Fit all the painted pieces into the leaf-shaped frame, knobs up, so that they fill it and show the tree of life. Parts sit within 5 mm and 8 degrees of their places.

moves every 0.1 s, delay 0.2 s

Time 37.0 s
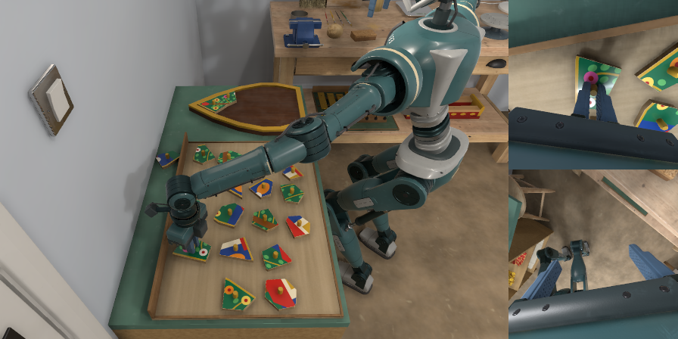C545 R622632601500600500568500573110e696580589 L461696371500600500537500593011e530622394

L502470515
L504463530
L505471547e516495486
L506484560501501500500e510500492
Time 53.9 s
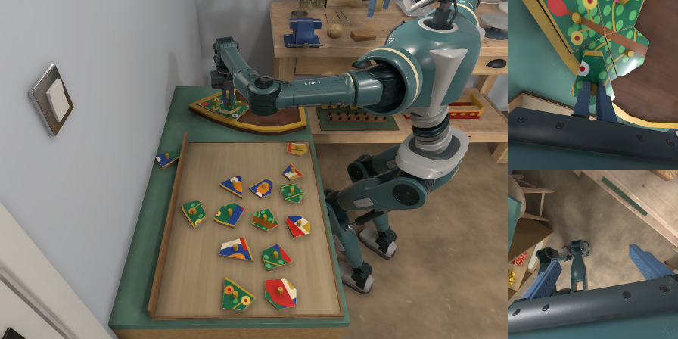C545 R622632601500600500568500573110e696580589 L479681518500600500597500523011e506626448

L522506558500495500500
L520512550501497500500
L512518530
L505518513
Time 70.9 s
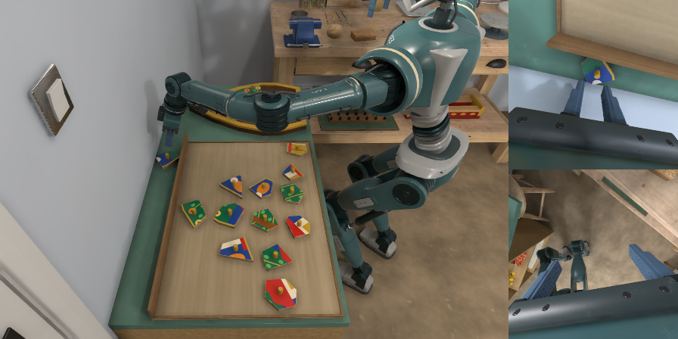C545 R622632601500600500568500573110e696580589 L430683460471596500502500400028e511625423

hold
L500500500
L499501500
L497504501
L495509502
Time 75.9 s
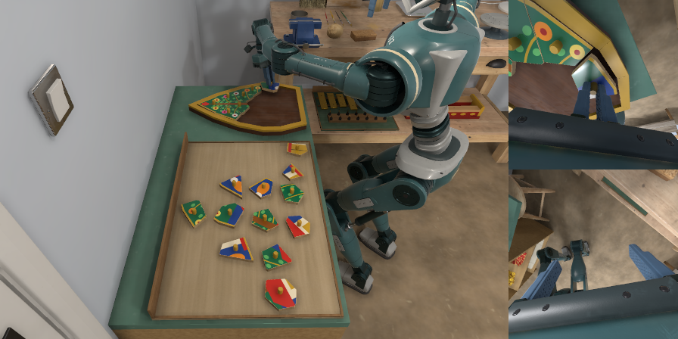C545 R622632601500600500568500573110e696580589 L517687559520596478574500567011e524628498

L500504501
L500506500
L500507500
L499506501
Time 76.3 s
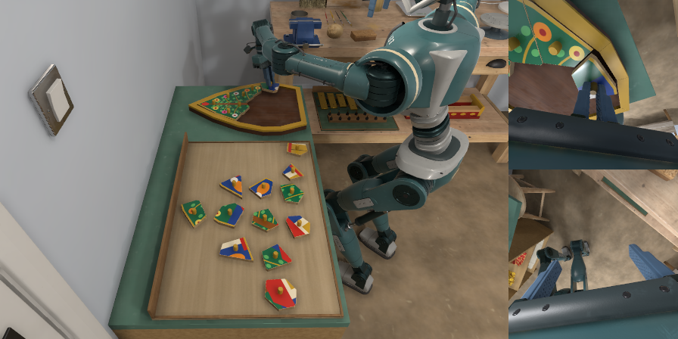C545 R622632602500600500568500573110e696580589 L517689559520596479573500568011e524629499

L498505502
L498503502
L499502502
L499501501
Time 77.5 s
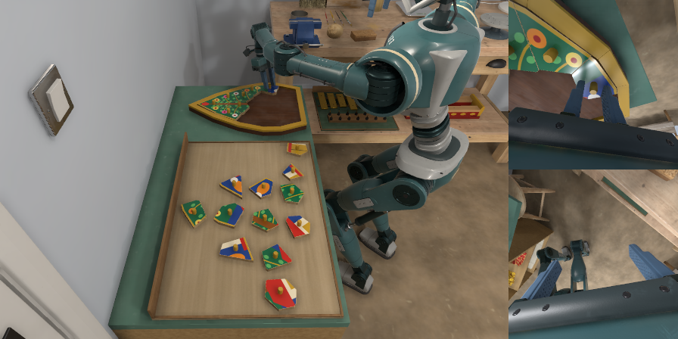C545 R622632601500600500568500573110e696580589 L516691560521595478573500568028e526630500

L498484495
L495477479
L491477461501501501500
L487484445502503501500
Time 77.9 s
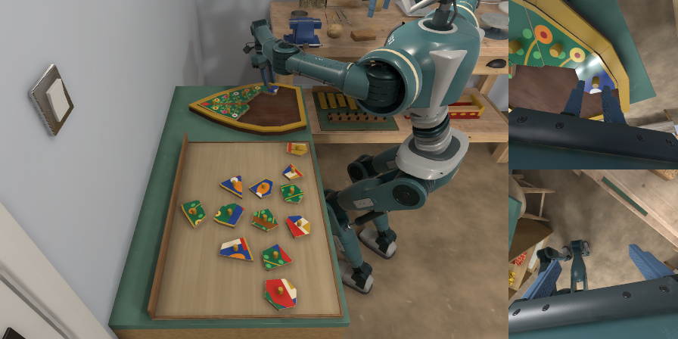C545 R622632602500600500568500573110e696580589 L515686557520596478573500568028e522627496

L486494437502505502500
L486500434503506502500
L486500434503507502500
L485500432503508502500
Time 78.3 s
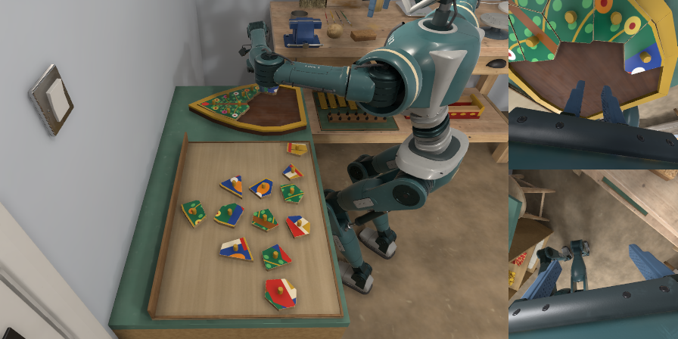C545 R622632602500600500568500573110e696580589 L510682532515597481577500563028e509625468

L485501433503508502500
L485501434504508502500
L485501433504508502500
L485500433504508503500
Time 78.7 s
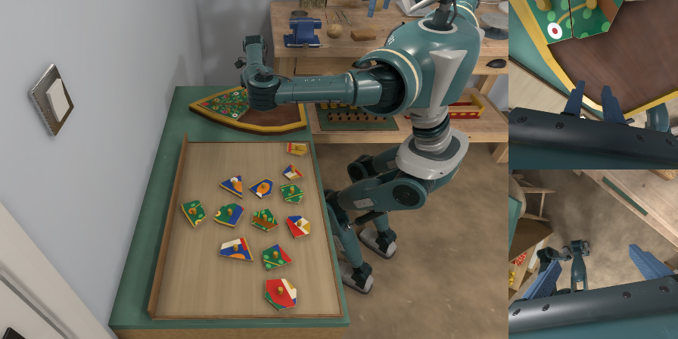C545 R622632602500600500568500573110e696580589 L504682504510598485584500554028e507624438

L485500434503508502500
L485500435503508502500
L485500435504507502500
L485500434504507502500
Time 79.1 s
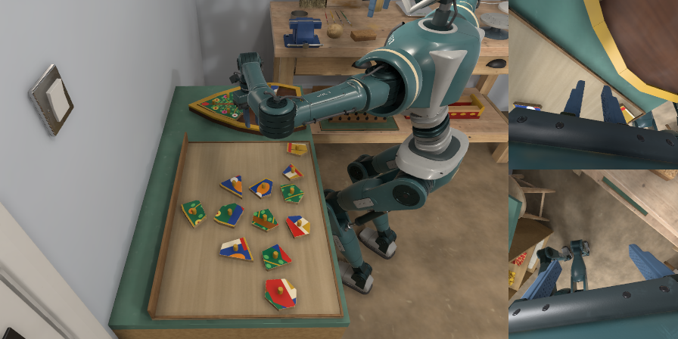C545 R622632602500600500568500573110e696580589 L497682477505599491590500544028e517624410

L485501433504508502500
L485501435504508502500
L485500434504507502500
L486500437503506501500
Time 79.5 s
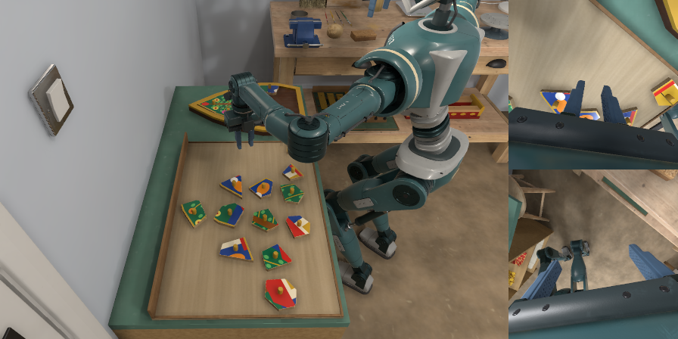C545 R622632602500600500568500573110e696580589 L491682449501600497594500534028e534621390

L487500443502504501500
L491502460e517500489
L494504475500501500500e508504495
L497503489e504501498
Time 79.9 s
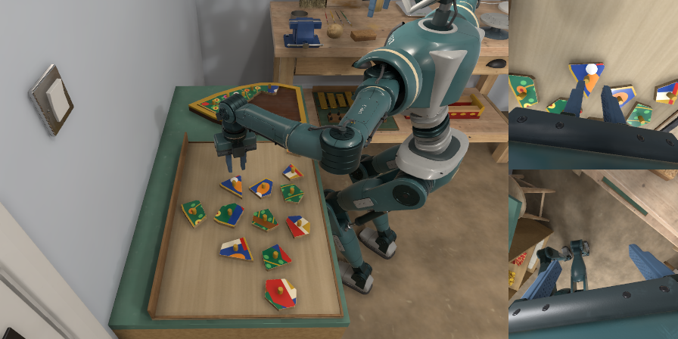C545 R622632601500600500568500573110e696580589 L487682426500600501596500529028e547619381

L499502497
hold
hold
hold
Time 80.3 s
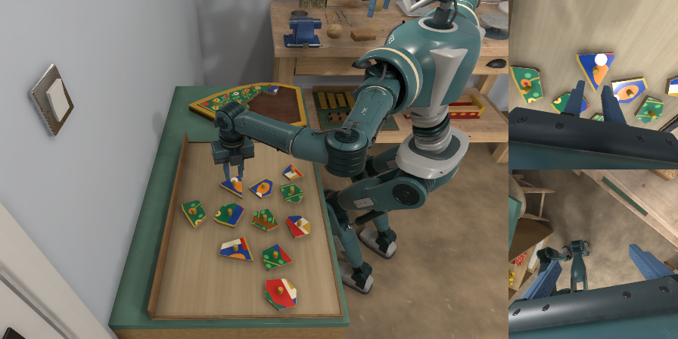C545 R622632601500600500568500573110e696580589 L486683423500600501596500528028e547620381

hold
hold
L501500501
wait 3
L499503503
L498508506
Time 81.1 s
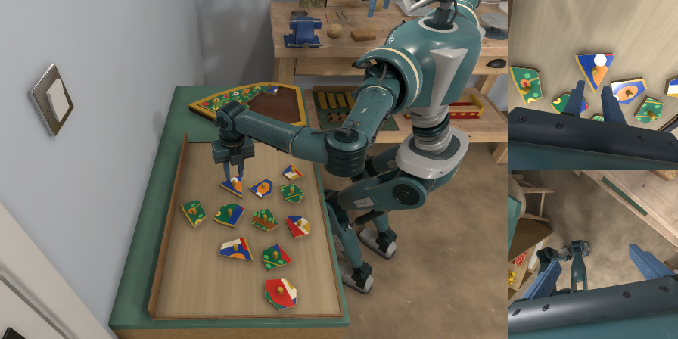C545 R622632601500600500568500573110e696580589 L486683423500600500596500528028e547620381

L497519507
L498527506
L499527504
L500521502500500501472
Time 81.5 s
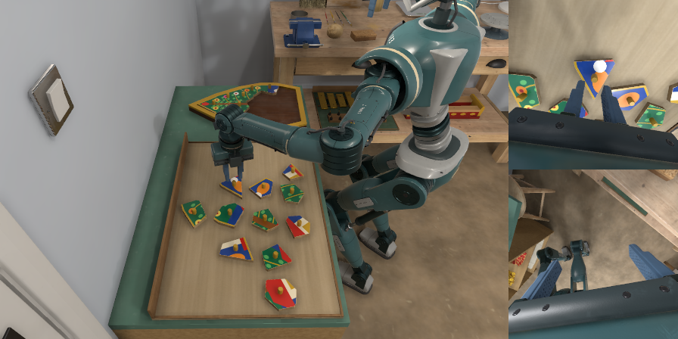C545 R622632602500600500568500573110e696580589 L485690426500600500596500528028e544620383

L500511500
L500504500
hold
hold
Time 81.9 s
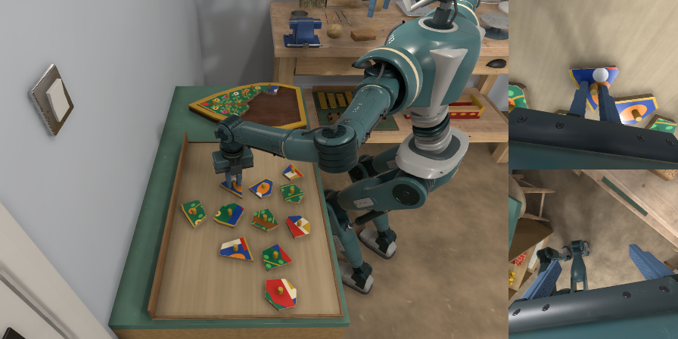C545 R622632601500600500568500573110e696580589 L485696426499600500596500528012e543620384

hold
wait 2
L500492500
L502482503
L508469513
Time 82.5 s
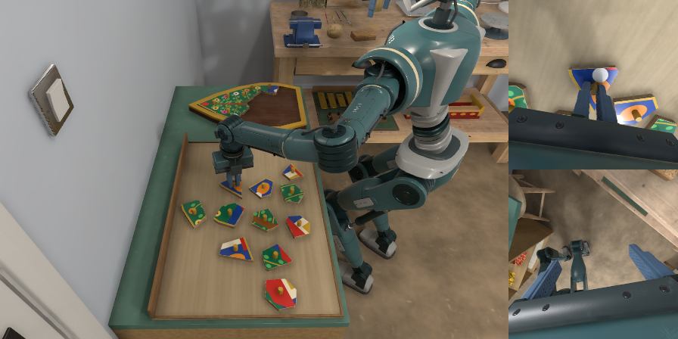C545 R622632601500600500568500573110e696580589 L485695426499600500596500528011e543619383

L515463526500498499500e500504499
L523471542500491499500
L529485554500484499500
L533495559500478499500
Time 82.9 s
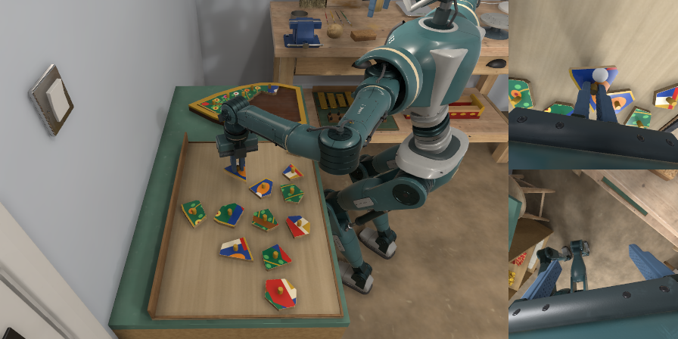C545 R622632601500600500568500573110e696580589 L491682436500600501594500533011e543620383

L533499559501475500500
L534500560501473500500
L534500560501472499500
L533500560500472499500
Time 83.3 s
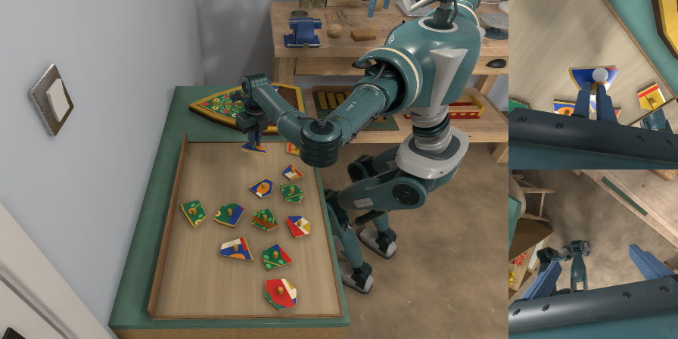C545 R622632601500600500568500573110e696580589 L504681461499600500578501563011e532621392

L533500559500472499500
L534500559501473500500e464503555
L533501558501475500500e468499559
L530506554500481500500e474503560
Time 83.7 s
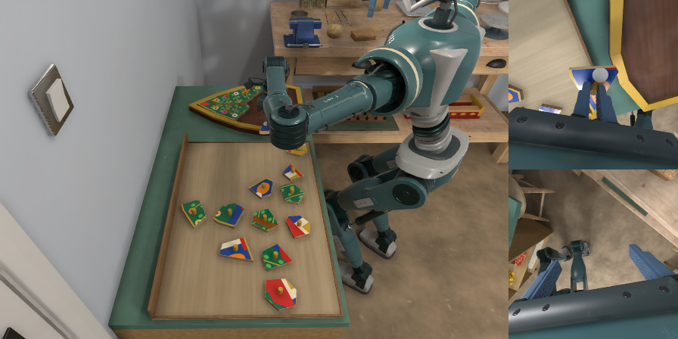C545 R622632601500600500568500573110e696579589 L518681486499600500548501588011e516623412

L525513546500489499500e482507553
L517517530501495499500e491508535
L507517513e497507513
L501512503e500506503
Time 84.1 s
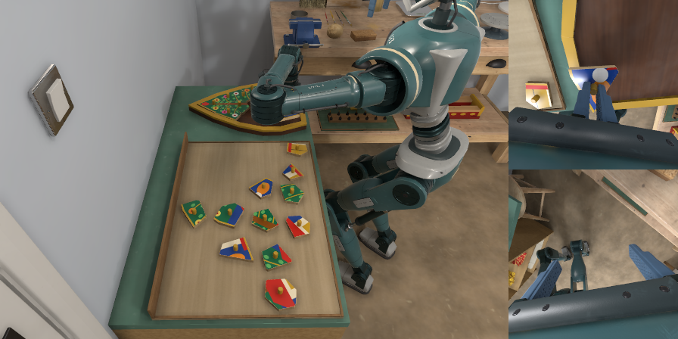C545 R622632602500600500568500573110e696580589 L529685505500600500531501595011e508625434

L500505500
hold
hold
L500501500
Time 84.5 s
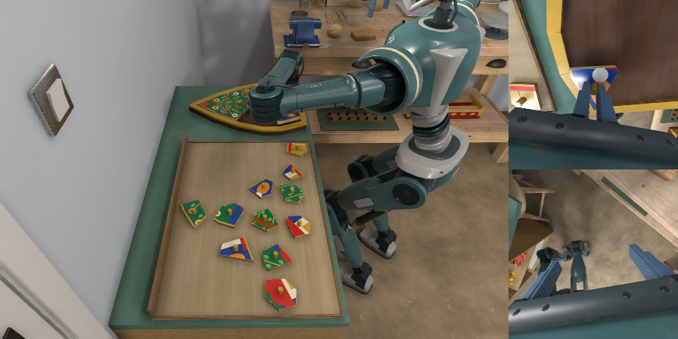C545 R622632601500600500568500573110e696579589 L529688506500600500530500595011e508627434

L501502500500501500500
L501503500
L500504500
L500506500
L500507500
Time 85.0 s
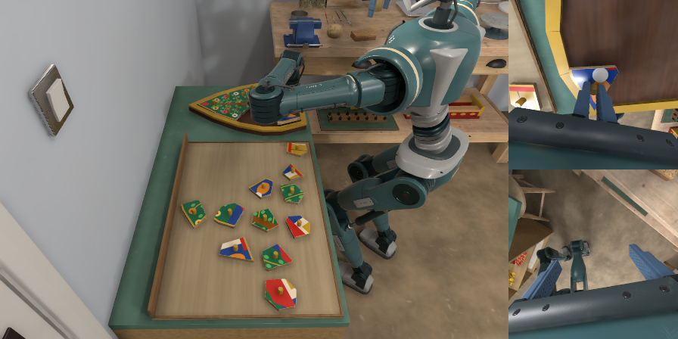C545 R622632601500600500568500573110e696579589 L529689506500600500531500595011e508627434

L500506499
L500504499
L500503499
L500502499
